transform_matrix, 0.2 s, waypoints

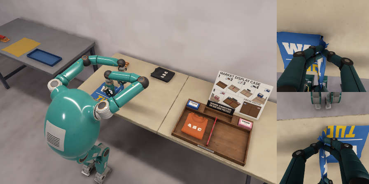R 350 -69 917, 0 5 -100, 0 100 5, 0, tips 0 -8 144, 12 9 146, -12 7 145. L 525 -73 916, 1 5 -100, 0 -100 -5, 0, tips 0 7 143, 12 -7 145, -12 -7 145. Base. Camera -584 -892 2176, 61 36 -71, 49 -87 -1
right matrix: -1.000 -0.004 0.003 0.350 -0.004 0.999 0.048 -0.069 -0.003 0.048 -0.999 0.917; gripper: 0.000; thumb: 0.000 -0.008 0.144; index: 0.012 0.009 0.146; middle: -0.012 0.007 0.145
left matrix: 1.000 0.000 0.005 0.525 0.000 -0.999 0.050 -0.073 0.005 -0.050 -0.999 0.916; gripper: 0.000; thumb: 0.000 0.007 0.143; index: 0.012 -0.007 0.145; middle: -0.012 -0.007 0.145
base: 0.000 0.000 0.000

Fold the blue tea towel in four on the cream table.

right matrix: -1.000 -0.004 0.003 0.350 -0.004 1.000 0.005 -0.048 -0.003 0.005 -1.000 0.924; thumb: 0.000 -0.001 0.141; index: 0.012 0.002 0.143; middle: -0.012 0.002 0.143
left matrix: 1.000 0.000 0.005 0.526 0.000 -1.000 0.015 -0.051 0.005 -0.015 -1.000 0.924; thumb: 0.000 0.002 0.141; index: 0.012 -0.003 0.143; middle: -0.012 -0.004 0.144
